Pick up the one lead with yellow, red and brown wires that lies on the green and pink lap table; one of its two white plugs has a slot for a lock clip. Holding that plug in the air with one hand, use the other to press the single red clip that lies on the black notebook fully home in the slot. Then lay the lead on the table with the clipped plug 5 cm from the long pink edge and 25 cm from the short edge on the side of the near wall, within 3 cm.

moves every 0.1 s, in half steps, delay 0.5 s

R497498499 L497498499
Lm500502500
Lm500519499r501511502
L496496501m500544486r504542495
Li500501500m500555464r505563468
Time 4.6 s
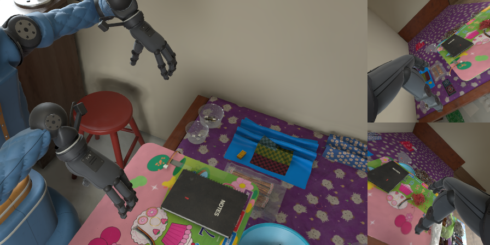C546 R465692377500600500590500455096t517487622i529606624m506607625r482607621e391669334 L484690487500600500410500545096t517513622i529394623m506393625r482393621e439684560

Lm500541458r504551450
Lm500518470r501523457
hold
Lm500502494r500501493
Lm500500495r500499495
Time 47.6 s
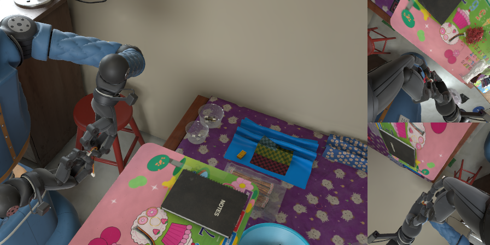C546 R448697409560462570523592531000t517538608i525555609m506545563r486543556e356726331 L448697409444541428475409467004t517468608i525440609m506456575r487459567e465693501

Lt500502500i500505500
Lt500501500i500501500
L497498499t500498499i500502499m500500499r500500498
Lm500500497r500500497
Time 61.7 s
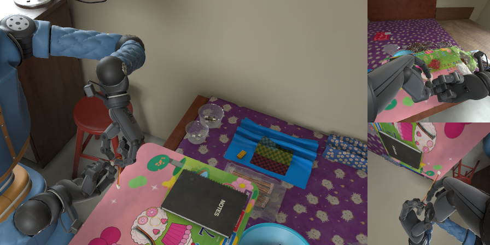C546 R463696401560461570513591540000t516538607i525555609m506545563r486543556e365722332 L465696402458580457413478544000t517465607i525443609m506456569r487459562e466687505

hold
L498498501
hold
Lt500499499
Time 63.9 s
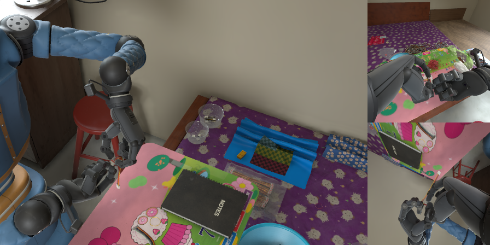C546 R463696401560461570513591540000t517538607i525555609m506545563r486543556e365722332 L465696402457581459416481551003t517468607i525440609m506456574r487460566e466687506

hold
L498496501
hold
hold
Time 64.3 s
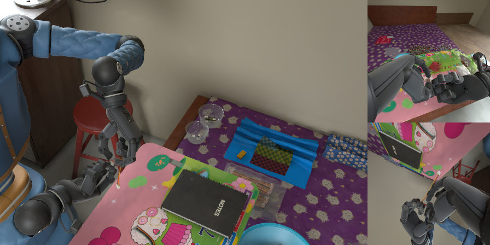C546 R463696401560461570513591540000t517538607i525555609m506545563r486543556e365722332 L465696402464580452411484542003t517468607i525440609m506456574r487460567e466688506

hold
Lt500495500i499504500
hold
Li499505500
Lt500497500i500499500
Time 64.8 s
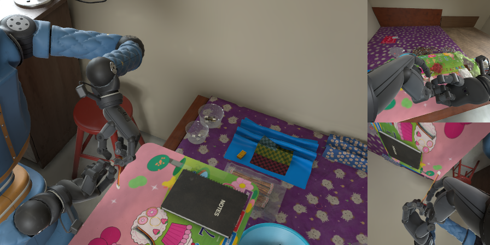C546 R463696401560461570513591540000t517538607i525555609m506545563r486543556e365722332 L464696402467580449408486537003t517468607i525440609m506456574r487460567e466688506

Lt501500500i500502499
Lt501499499i500503498m500500497r500500497
hold
Lt501498498i500504498m500500497r500500497
Lm500500497r500500497
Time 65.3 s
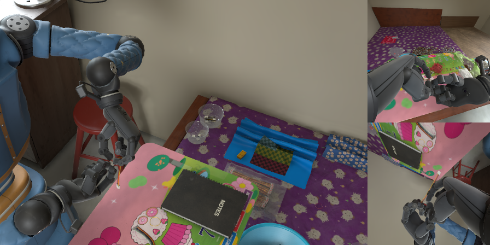C546 R463697401560461570513591540000t516538607i525555609m506545563r486543556e365722332 L465696402467580449408486537000t517464608i525443610m506456574r487460567e466688506

Lm500500497r500500497
Lt500498499m500500497
L498498501500502500500r500499498
L498498501503508501500m500500498
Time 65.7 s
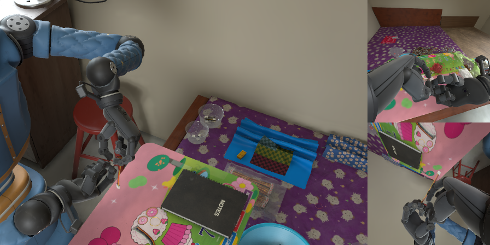C546 R463697401560461570513591540000t516538607i525555609m506545563r486543556e365722332 L464696402467580449408486537000t517464607i525443609m506456572r487460564e466688506

L498498501503510503500
L498496501
hold
hold
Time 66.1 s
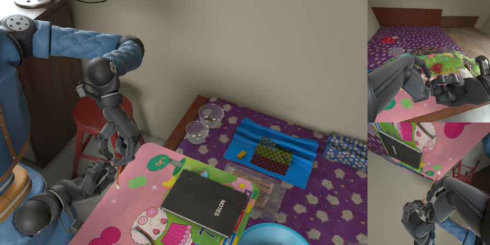C546 R463696401560461570513591540000t516538607i525555609m506545563r486543556e365722332 L464696402467580449408486537000t517464607i525443609m506456568r487460561e466688506

hold
L498498501
hold
L498500501
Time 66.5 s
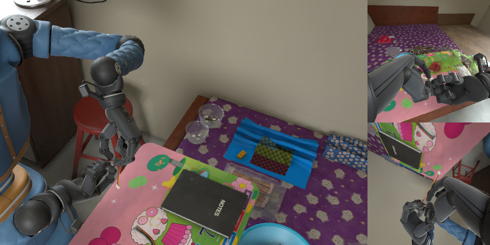C546 R463696401560461570513591540000t516538607i525555609m506545563r486543556e365722332 L465696402464580452410484542000t517464607i525443609m506456567r487459560e466688506

hold
hold
hold
L498498501
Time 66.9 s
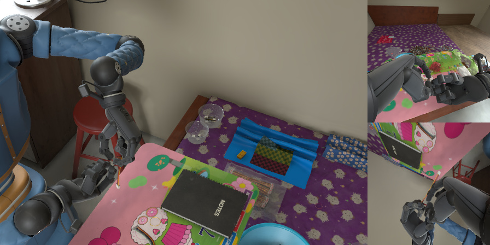C546 R463696401560461570513591540000t516538607i525555609m506545563r486543556e365722332 L465696402464580452410484542000t517464607i525443609m506456567r487459560e466688506

Rt503507497i499491495 L498500501499498498500
hold
L499498503
hold
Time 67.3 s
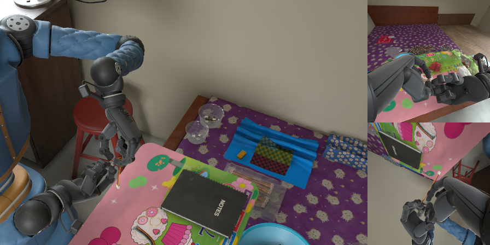C546 R463697401560461570513591540000t517538607i525555609m506545563r486543556e365722332 L465696402464580452410484542000t517465607i525443609m506456567r487459560e466688506

L498498501
hold
Rt504509495i500493496
hold
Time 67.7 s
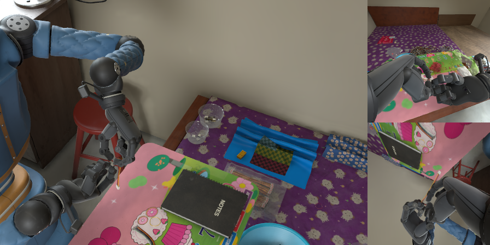C546 R463697401560461570513591540000t517538608i525554609m506545563r486543556e365722332 L465696402465580452410485541000t517465607i525443609m506456567r487459560e466688506

hold
Rt501509495i500497500
Rt501506496i500500501m500500502r500499501
Rm500499503r500499503
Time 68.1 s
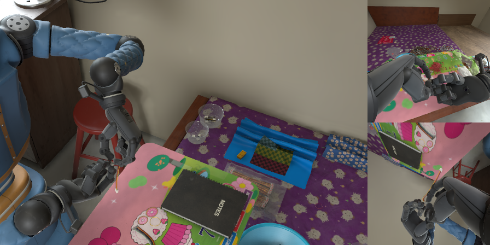C546 R463696401560461570513591540000t516537609i524552608m506545563r486543556e365722332 L465696402465580452410485541000t517465607i525443609m506456567r487459560e466688506

hold
Ri500499501m500499503r500499503
hold
hold
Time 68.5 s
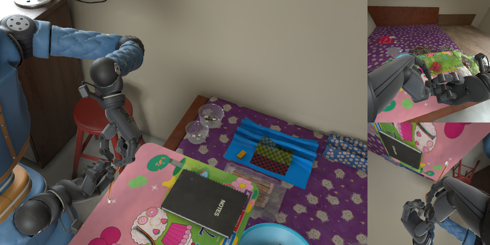C546 R463696401560461570513591540000t517537609i524549606m506545563r486543556e365722332 L465696402465580452410485541000t517465607i525444609m506456567r487459560e466688506

hold
hold
hold
hold
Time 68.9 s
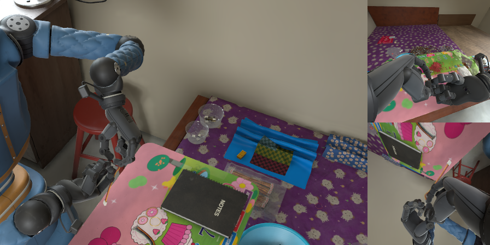C546 R463696401560461570513591540000t517537609i524550606m506544567r487542560e365722332 L465696402465580452410485541000t517465607i525444609m506456567r487459560e466688506

hold
hold
hold
hold
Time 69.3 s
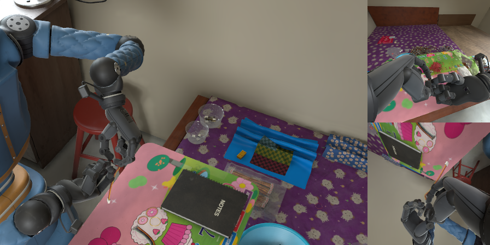C546 R463696401560461570513591540000t517537609i524550606m506544568r487541560e365722332 L465696402465580452410485541000t517465607i525444609m506456567r487459560e466688506

hold
hold
hold
hold
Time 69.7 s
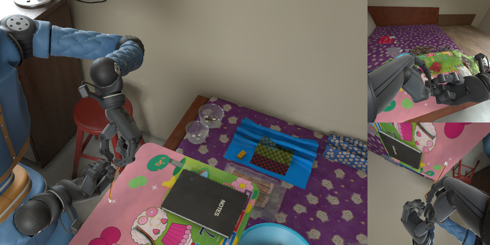C546 R463696401560461570513591540000t517537609i524550606m506544568r487541560e365722332 L465696402465580452410485541000t517465607i525444609m506456567r487459560e466688506

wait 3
L503490508
L505484515
L510478522
L516476526504500499500
L528490526513500493500
L540506522521500486500
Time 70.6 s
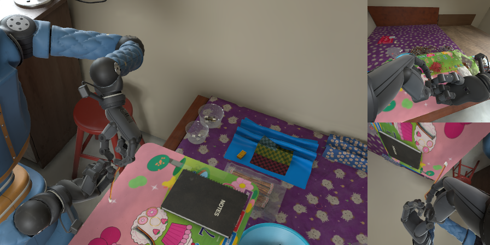C546 R463696401560461570513591540000t517537609i524550606m506544568r487541560e365722332 L465696402465580452410485541000t517465607i525444609m506456567r487459560e466688506

L545522514525500481500e504478488
L544532506529500479500
L543536502531500479500
L543536502531500479500
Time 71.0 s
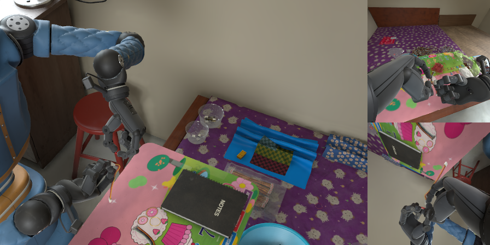C546 R463696401560461570513591540000t517537609i524550606m506544568r487541560e365722332 L468693406465581453410485541000t517465607i525444609m506456567r487459560e466686509

L542538504529500479500
L542538504528500477500
L544538504530500477500
L543538502531502479500
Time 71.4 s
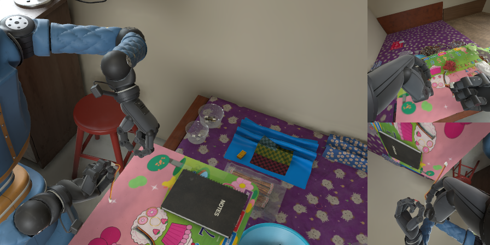C546 R463697401560461570513591540000t517537609i524550606m506544568r487541560e365722332 L478698410476592469408489538000t517465607i525444609m506456567r487459560e467682507

L543538502529500479500
L544538504529500479500
L542540504529500479500
L542540504528500477500e497500461
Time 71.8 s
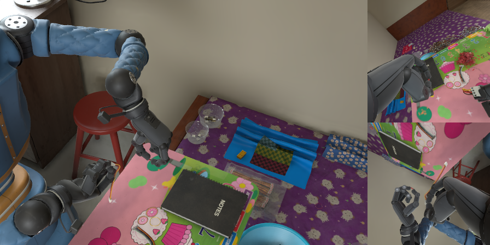C546 R463696401560461570513591540000t517537609i524550606m506544568r487541560e365722332 L489707411492599491407496537000t517465607i525444609m506456567r487459560e467680501

L544540504530502477500e496500459
L544538504529502479500
L541544502527500480500
L537548504525500481500
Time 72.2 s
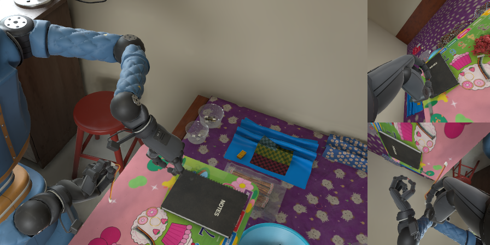C546 R463696401560461570513591540000t517537609i524550606m506544568r487541560e365722332 L500716412508599514407502537000t517465607i525444609m506456567r487459560e467680493

L524550502518500485500
L511548502508500493500
L501540502
L498528501
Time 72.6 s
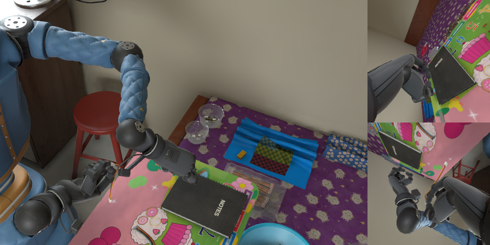C546 R463697401560461570513591540000t517537609i524550606m506544568r487541560e365723332 L510726413524591535408509539000t517465607i525444609m506456567r487459560e466680485

L498514501
hold
hold
hold
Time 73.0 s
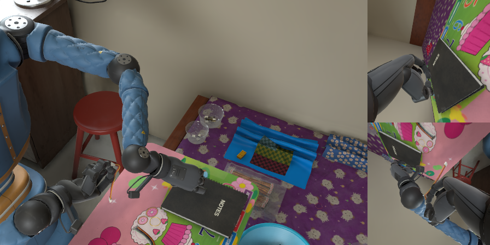C546 R463696401560461570513591540000t517537609i524550606m506544568r487541560e365723332 L517735414532582547409513540000t517465607i525444609m506456567r487459560e464685478

hold
hold
L499496503
hold
hold
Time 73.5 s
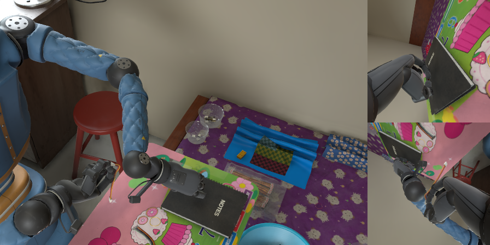C546 R463696401560461570513591540000t517537609i524550606m506544568r487541560e365723332 L517741414533582547409513540000t517465607i525444609m506456567r487459560e463688478

hold
L499504503491500505500
L499512503484500510500
L499514504484500510500e502504516
L499508503487500507500
L498500501
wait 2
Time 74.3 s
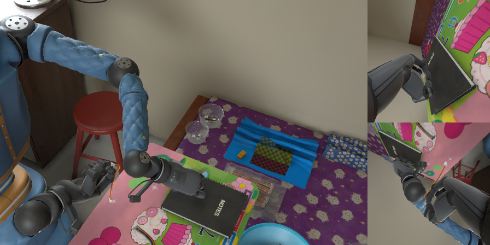C546 R463696401560461570513591540000t517537609i524550606m506544568r487541560e365723332 L517741414531584545409512540000t517465607i525444609m506456567r487459560e464688479

hold
L499500503
hold
hold
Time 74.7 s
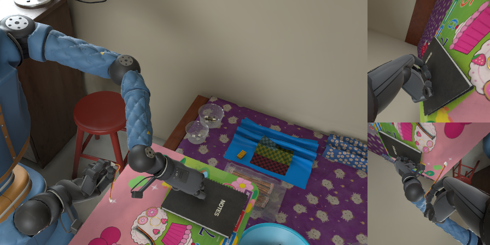C546 R463696401560461570513591540000t517537609i524550606m506544568r487541560e365722332 L517744414527589537409511539000t517465607i525444609m506456567r487459560e464689482

L498498501
Lt501498500i500502499m500500501
Lr500500501
hold
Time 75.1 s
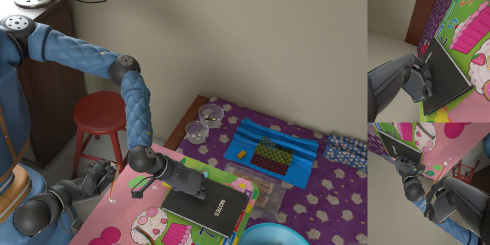C546 R463696401560461570513591540000t517537609i524550606m506544568r487541560e365722332 L517745414527589537409511539000t517465607i525444609m506456567r487459560e464689482

Lm500500501
hold
hold
hold
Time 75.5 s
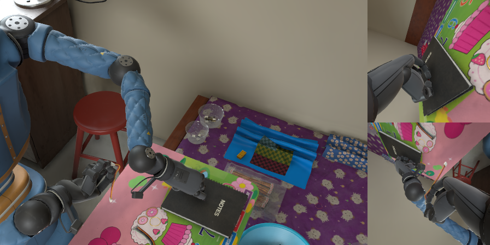C546 R463696401560461570513591540000t517537609i524550606m506544568r487541560e365722332 L517745414527589537409511539000t517465608i525444609m506456567r487459560e464689482

Lt500499500i500501500
Lt500499500i500501500
Lt500501500i500499500
L496500501t500502500i500498500
Lt500503500i500497500
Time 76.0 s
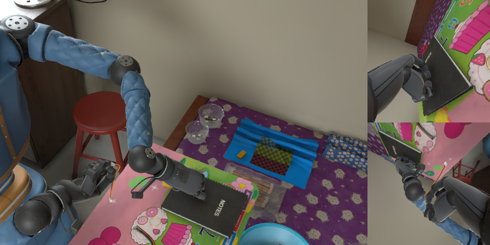C546 R463696401560461570513591540000t517537609i524550606m506544568r487541560e365722332 L517745414527589537409511539000t517465608i525444608m506456568r487459561e464689482

L498498501t500504500i500496500
Lt500505500i500495500
Lt500505500
Li500497501
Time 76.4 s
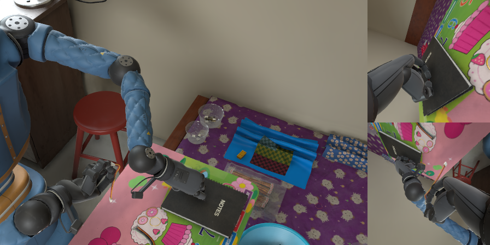C546 R463696401560461570513591540000t517537609i524550606m506544568r487541560e365722332 L517745414527589537409511539000t517465608i525444608m506456568r487459561e464689482

Lt501503501i500498501
Lt501500500m500500507r500501506
Lt501498500i500501500m500500506r500501505
L499490503498500501500m500500502r500500502
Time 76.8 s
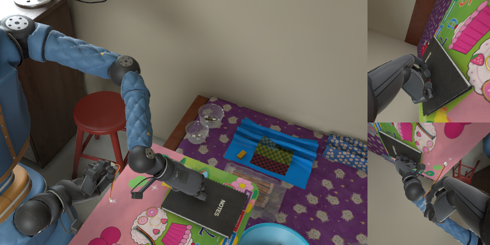C546 R463697401560461570513591540000t517537609i524550606m506544568r487541560e365722332 L517745414527589537409511539005t517469607i525439608m506456568r487459561e464689482

L499474503496502501500i500502499m500500497r500500498
L498460507489502506500i500500501m500500501r500500502
L498454513479502512500i500499501m500500503
L500454519472504516500
L498456520469506519500
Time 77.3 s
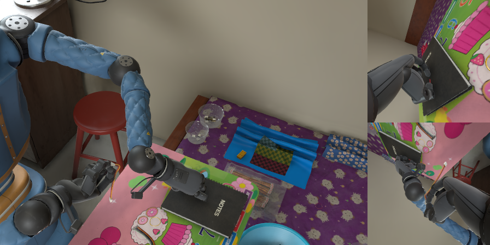C546 R463696401560461570513591540000t517537609i524550606m506544568r487541560e365722332 L517745414527589537409511539007t517471607i525437608m506456573r487460565e464689482

L495456517469506519500
L491456516468504518500e501490557
L481454511468504518500
L468452505469504519500t499501500
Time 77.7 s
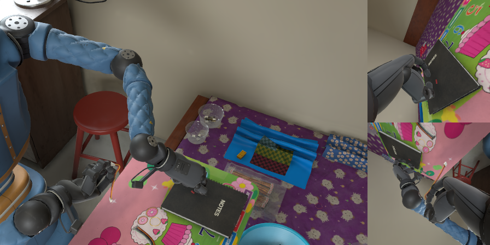C546 R463696401560461570513591540000t517537609i524550606m506544568r487541560e365722332 L517738415523593529409510539005t518469607i525438609m506456574r487460566e466686488

L456454501469506519500
L449454499468506518500
L446452496468504518500
L445452494469504519500
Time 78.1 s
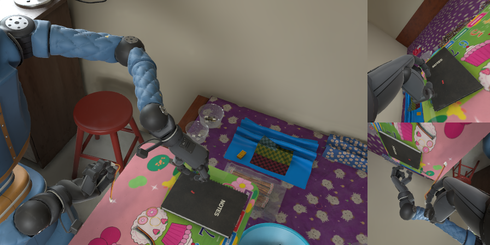C546 R463697401560461570513591540000t517537609i524550606m506544568r487541560e365722332 L516729418509599505409506541005t518469607i525438609m506456575r487459567e467684502

L445454494469506519500
L445454494469506519500
L445454494469504519500
L445454494469504519500e489506529
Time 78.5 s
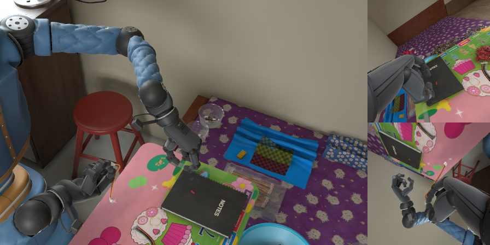C546 R463696401560461570513591540000t517537609i524550606m506544568r487541560e365722332 L506719417495598481410504544006t517470607i525438609m506456575r487459567e466684513

L445456494469506519500e489506529
L445454494468506518500
L444458492468506518500
L441460489469506519500
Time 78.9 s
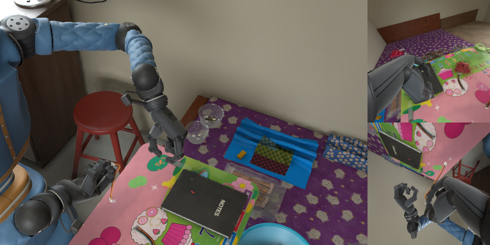C546 R463696402560461570513591540000t517537609i524550606m506544568r487541560e365722332 L494709415480589458411501546006t517470607i525438609m506456575r487459567e463686522

L443476478474504516500
L454502465484502510500
L465518461493502505500
L475520466
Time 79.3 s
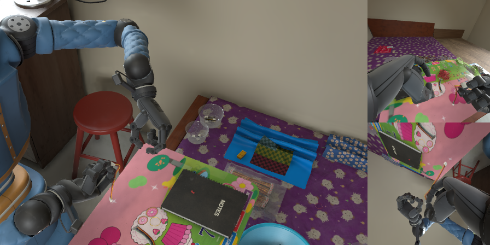C546 R463697402560461570513591540000t517537609i524550606m506544568r487541560e365723332 L481698413466572440413500549006t517470607i525438609m506456575r487459567e461688529

L484514478
hold
L496498499
hold
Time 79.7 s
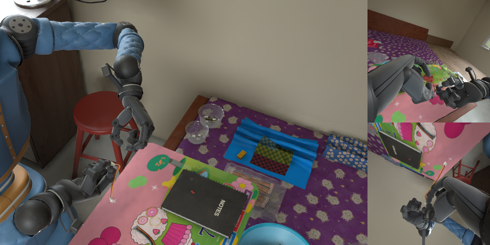C546 R463696402560461570513591540000t517537609i524550606m506544568r487541560e365723332 L470694408457555429414500552006t517470607i525438609m506456575r487459567e459692529

hold
L496500495502500499500
L495504491
L492504490504498499500
